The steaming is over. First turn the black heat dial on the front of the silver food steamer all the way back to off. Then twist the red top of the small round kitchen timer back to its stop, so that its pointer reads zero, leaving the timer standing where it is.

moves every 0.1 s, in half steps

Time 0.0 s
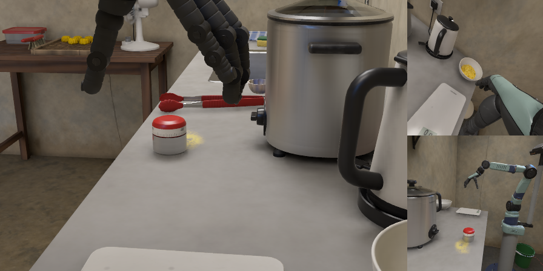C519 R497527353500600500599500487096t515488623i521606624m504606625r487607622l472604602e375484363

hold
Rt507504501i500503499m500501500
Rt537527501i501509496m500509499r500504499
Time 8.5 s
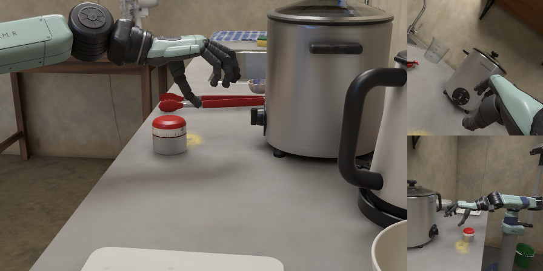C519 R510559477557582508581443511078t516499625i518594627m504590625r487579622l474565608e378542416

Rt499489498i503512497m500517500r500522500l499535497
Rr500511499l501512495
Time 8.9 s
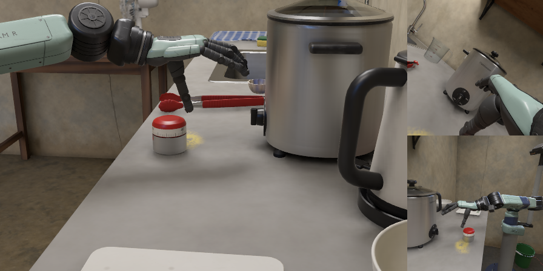C519 R510559477557582508581443511096t515488623i521605624m504606625r487605622l473602604e378542416

R469494490500504503500t500512502i500488501m500488500r500489499l500493504
R430488478499510506500t500511501i500488501m500488500r500489500
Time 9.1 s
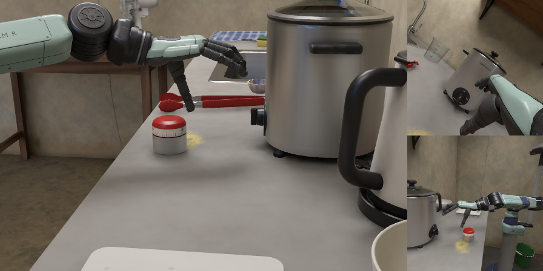C519 R510559477557582507581443511091t515494625i521599626m504601625r487600622l472598606e378542416

R401492468500518510500t500505501i500496500m500501500r500497500l500499501
R394506465499528516500t500514501i500496501m500498500r500497500l500498501
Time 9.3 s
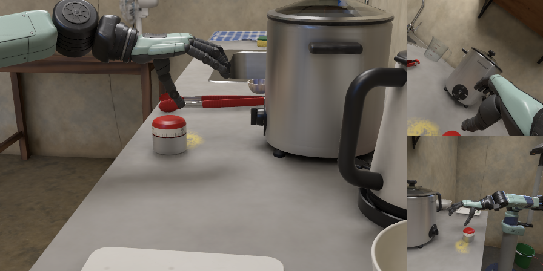C519 R504558476556583506582444509080t515499625i521593626m504595625r487595622l472595607e371541415

R411518472498530518500t500502500i500498500m500495500r500497500
R434522481499528516500t500498499i500499499m500496500
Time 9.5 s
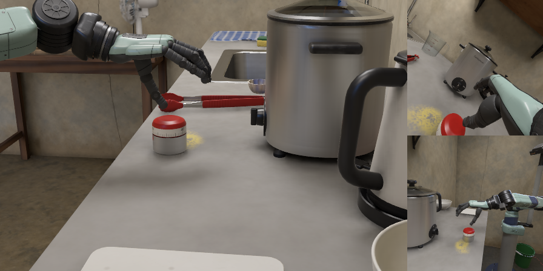C519 R494560472551586501586449500072t515506626i521591626m504595625r488593621l472594607e365541414

R462518488498518511500t500496499i500500499m500497500
Rt500510500i500497500m500496500
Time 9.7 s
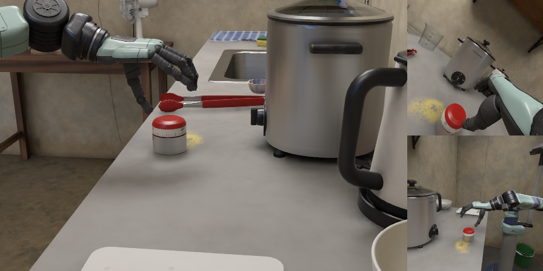C519 R489561471548588497587452495076t515502625i521592626m504593626r488592622l472594608e363543414

Rt500499500i500499500m500498500
R499502498t500506500i500495500m500497500
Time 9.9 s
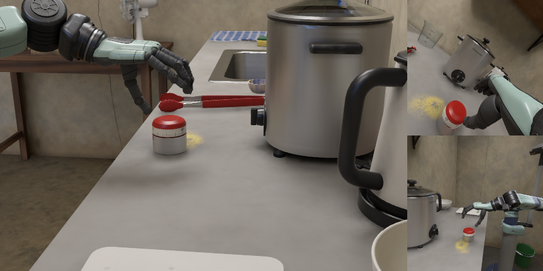C519 R489562470547588497588453494068t515507625i521590626m504590625r488592622l472594608e363543414

Rt500495499i500502500m500501500
hold
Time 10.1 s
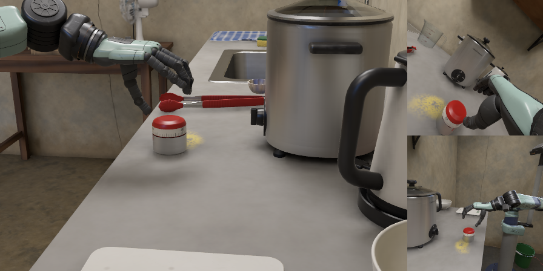C519 R489562470547588496588453494067t515507625i521588626m504590626r488592622l472594608e363543414

R502500503501504509500
R508500511507514530500
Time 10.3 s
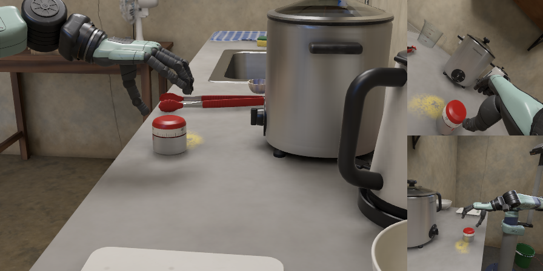C519 R488562470546589496588454494073t515503624i521591626m504591625r488592622l472594608e364542414

R514500517510524552500
R516504523513532567500
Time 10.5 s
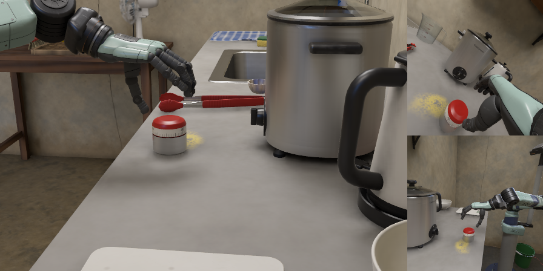C519 R489563472536593496593464487074t515502624i521591626m504591625r488592622l472594608e371539414

R514518520513530567500
R510546515511524553500
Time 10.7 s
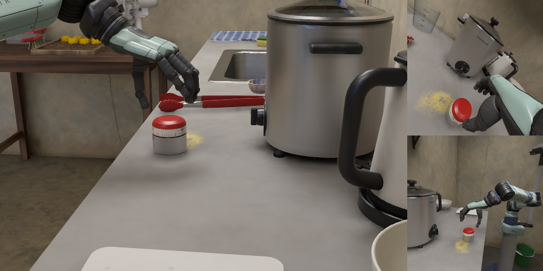C519 R490564474517599497596483477074t515502624i521591626m504591625r488592622l472594608e385535414

R507568510507516537500
R503572505
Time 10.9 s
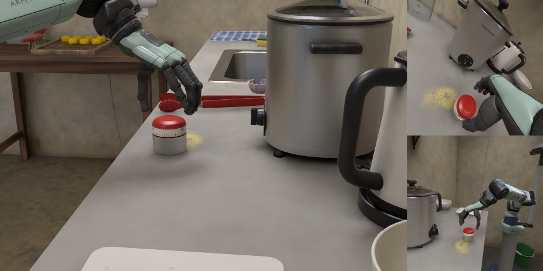C519 R490568474504600499596496472074t515502624i521591626m504591625r488592622l472594608e393535414

R502556503503504510500
R500532500
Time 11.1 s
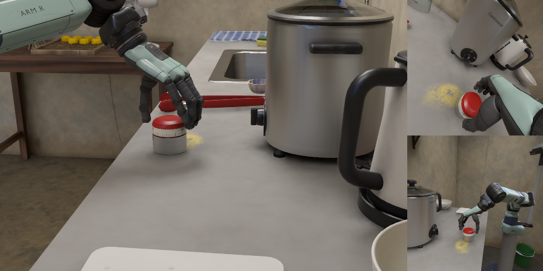C519 R490574475501600500595499470074t515502624i521591626m504591625r488592622l472594608e394537414

R500514500
R500504500500500500500
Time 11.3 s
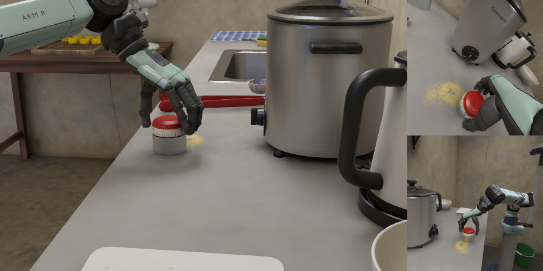C519 R490575475500600500595501470074t515502624i521591626m504591625r488592622l472594608e394537414

hold
hold
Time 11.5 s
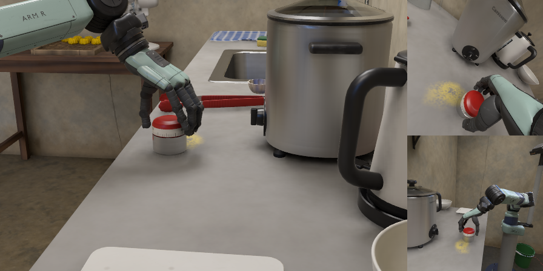C519 R490576475500600500595500470074t515502624i521591626m504591625r488592622l472594608e394538414

Rt500504500i500498500m500497500r500496500l500497501
Rt500512500i500490500m500488500r500488500l500489502
Rt500512500i500490500r500488500
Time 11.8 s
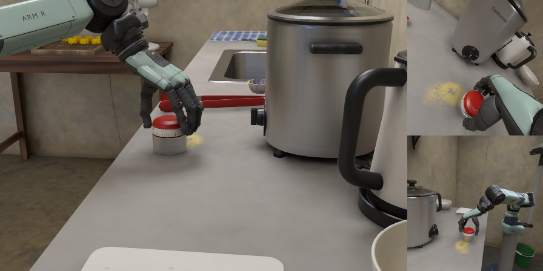C519 R490576475500600500595500470070t515505624i521590626m504589626r488589622l472591608e394538414

Rt500511500i500490500m500488500r500488500l500488500
Rt500499500i500497500m500499500r500496500l500496500
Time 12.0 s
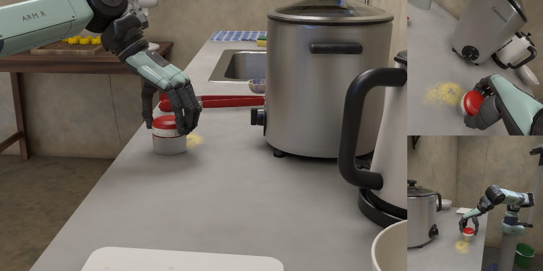C519 R490576475500600500595500470057t515510625i521583626m504582626r488579622l472581610e394538414

Rt501513499i500495500m500496499
Rt502531494i500487498m500492497
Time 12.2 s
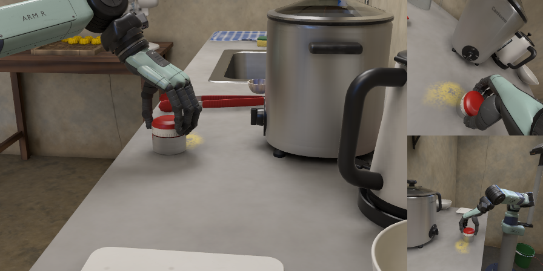C519 R490576475500600500595500470057t515510625i521582626m504582626r488577622l472579610e394538414

Rt504546487i499479496m500488497
Rt503543488i499478496m500487497
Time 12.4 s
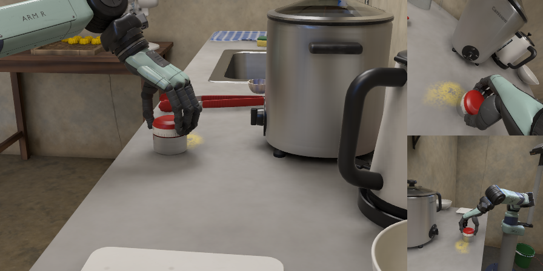C519 R490576475500600500595500470054t516514624i521583626m504583625r488578622l472580610e394538414

R500510500t503543487i499474495m501482496r500497500l500497500
R500522500500498500500
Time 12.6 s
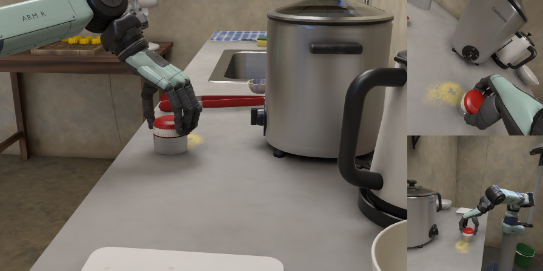C519 R490576475500600500595500470054t516514624i521583626m503583625r488577622l472579610e394538414

R500524500500484500500
R500524500500466500500t503543486r500494499
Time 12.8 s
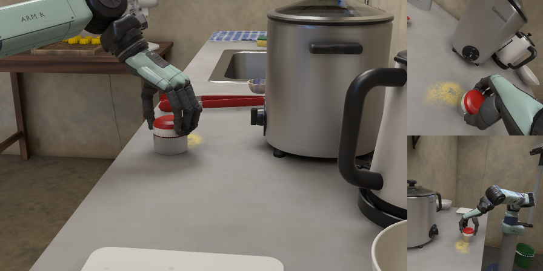C519 R490576475500600501596500472054t516514624i521582625m504583625r487576622l472577610e393538414

R497522500498436501500m501484497e448450483
R497522500498410501500
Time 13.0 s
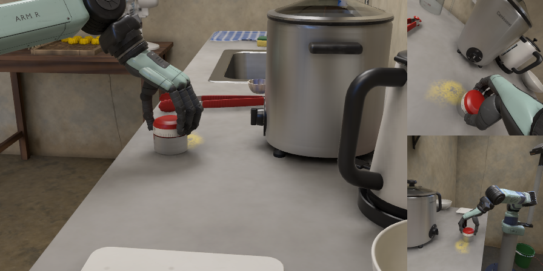C519 R490576475500600501599500485054t516513624i521582625m504582625r487574621l472577610e390535413

R496522498498390501500
R496524498500382500500
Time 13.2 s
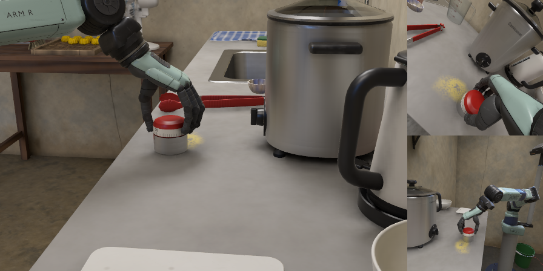C519 R490576475499600500599501514054t516513624i521582625m504582625r487574621l472577610e387527410

R496524498500380500500
R495524496499378498500t503544486r501498500
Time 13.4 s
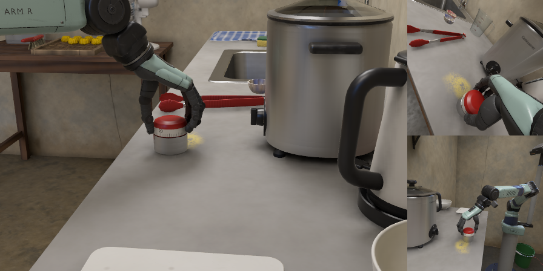C519 R490576475499600500589501545054t516513624i521582625m504582625r487574621l472577610e389517404

R495524496499378498500e594428428
R495522496500378500500e594466453
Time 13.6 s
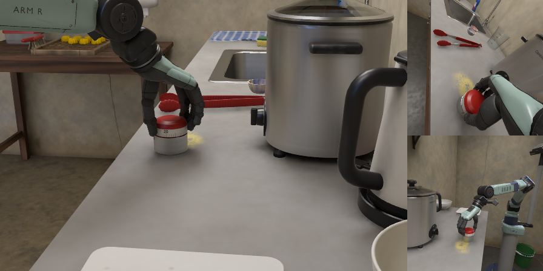C519 R490576474500600500569500572054t517514624i521582625m504582625r487574622l472577610e396510398

R496522498500378500500e589508483
R498522497501378502500e587542509
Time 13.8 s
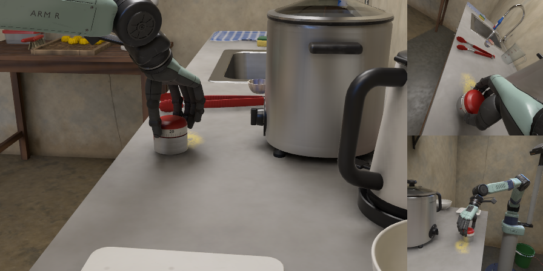C519 R490576474500600499542500591054t517514624i521583625m504583625r487574622l472577610e403509395

R498522497501376502500e589572528
R498522497501378502500e594596536
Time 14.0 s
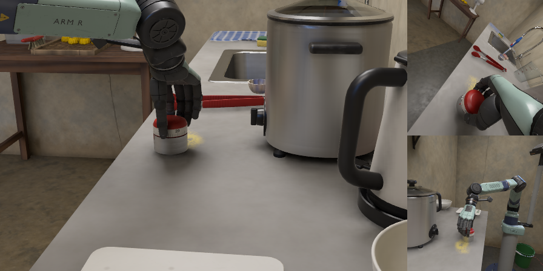C519 R490576474501600500510500600054t516514624i521583625m504583625r487574622l472577610e410513396

R498522497501394502500e589598532
R498522497501418502500e575586523
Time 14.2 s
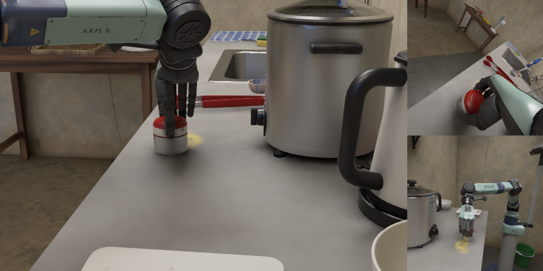C519 R490576474501600500478500598054t517514624i521583625m504582625r487574622l472577610e417520399

R498522497500448503500e551560513
hold
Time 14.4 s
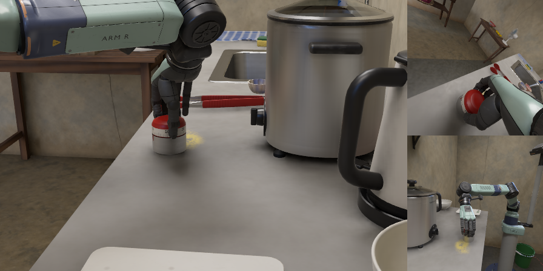C519 R489576474501600501461500592054t518514624i521583625m503583625r488574622l472577610e422526400

hold
hold
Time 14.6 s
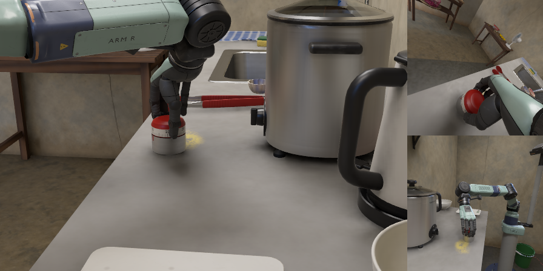C519 R489576474501600501457500590053t519514624i521583625m503582625r488574622l472577610e423527400

hold
R502514499t500527494i500484498m501490498r500499500
R500506500t500505500i500497500m500498500r500499500
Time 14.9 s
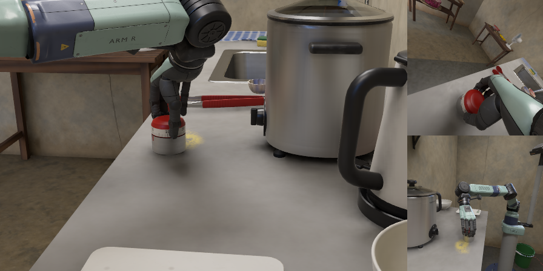C519 R489576474500600501457500590054t519514624i521583625m503583625r487574622l472577610e424527400

R500500500t500498500i500502500m500502500r500502500l500502500
R500490500t500496500i500503500m500503500r500504500l500504500
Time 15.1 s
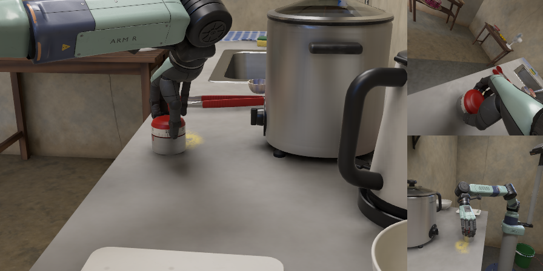C519 R489576474500600500457500590056t519513624i521584625m503583625r487574622l472577610e424527400

R500468500500498500500t499490499i500507500m500507500r500512500l500509500
R499442498t498479499i500519499m501520500r500523500l500517497
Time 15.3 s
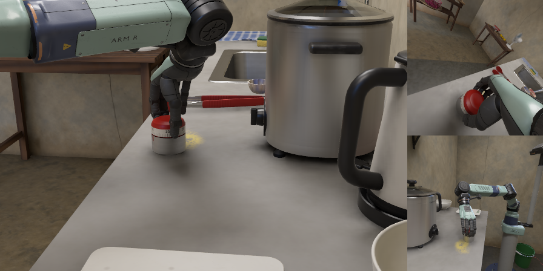C519 R489576474500600500457500590061t519511624i521587625m503586625r487577622l472580610e424527400

R495418496498500494500t497484500i500512500m501514500r500518500l500514496
R488406494498504487500t498492500i500504500m501505500r500511499l501508497
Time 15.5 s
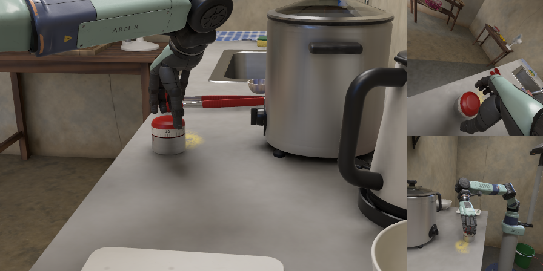C519 R489571473500600500456500590087t517497624i521599625m504598626r487593623l472592608e425526399

R475400489494508475500t498500500l500505498
R464406484493510463500t499502500m500498500
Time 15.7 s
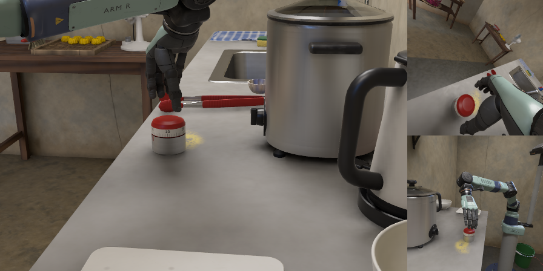C519 R489563473504600499457502590091t516493624i521600625m504600626r487598622l472596606e421522398

R458416483491512457500
R462434481491512460500
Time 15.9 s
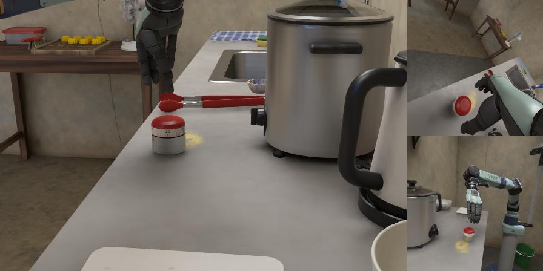C519 R486555472514599497461508591089t515495624i521599625m504599626r487599622l472599605e412516398

R472458485493508470500
hold
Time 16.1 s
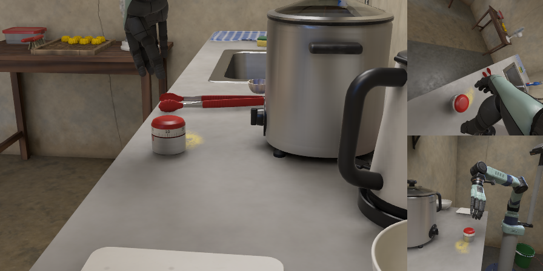C519 R483549470527596493466516593089t515495624i521599625m504598625r487599622l472599605e403512398

hold
hold
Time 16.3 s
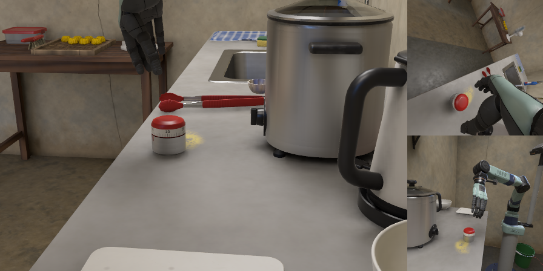C519 R482548469529595493467517593089t515495624i521599625m504598625r487599622l472599605e401512398

hold
hold
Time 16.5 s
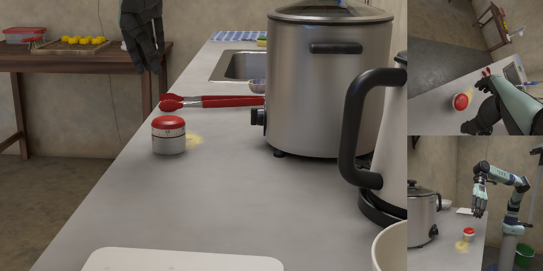C519 R482548469530595493467517593089t515495624i521599625m504598625r487599622l472599605e401512398

hold
hold
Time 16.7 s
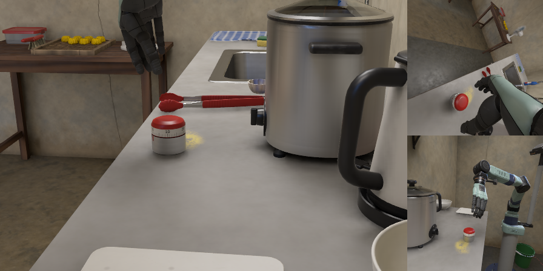C519 R482548469530595493467518593089t515495624i521599625m504598625r487599622l472599605e401512398

hold
hold
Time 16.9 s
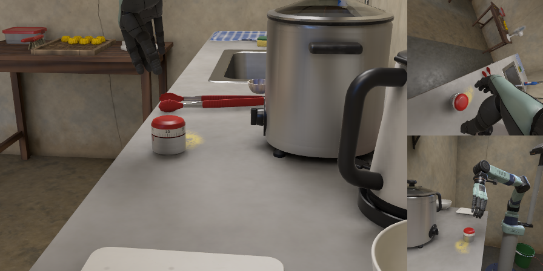C519 R482548469530595493467518593089t515495624i521599625m504598625r487599622l472599605e401512398

hold
hold
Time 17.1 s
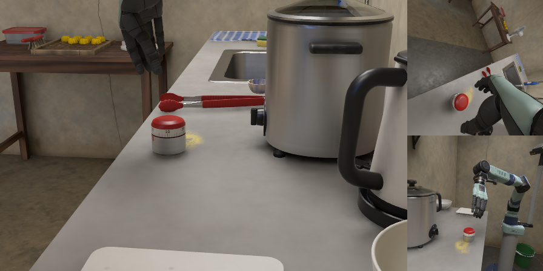C519 R482548469530595493467518593089t515495624i521599625m504598625r487599622l472599605e401512398

done
